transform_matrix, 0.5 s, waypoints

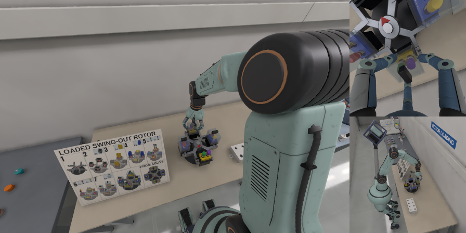R 435 -29 148, -1 0 -100, 87 50 -1, 53, tips 0 -34 147, 29 17 146, -31 18 146. Base. Camera 51 188 683, 66 -18 -73, -27 -96 0
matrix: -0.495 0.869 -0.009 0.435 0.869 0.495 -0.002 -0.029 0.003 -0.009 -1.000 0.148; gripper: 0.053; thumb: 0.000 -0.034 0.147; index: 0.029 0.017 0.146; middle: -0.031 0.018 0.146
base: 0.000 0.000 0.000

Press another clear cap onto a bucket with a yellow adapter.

matrix: -0.495 0.869 -0.009 0.435 0.869 0.495 -0.002 -0.029 0.003 -0.009 -1.000 0.157; gripper: 0.038; thumb: 0.000 -0.028 0.145; index: 0.024 0.014 0.145; middle: -0.024 0.011 0.144
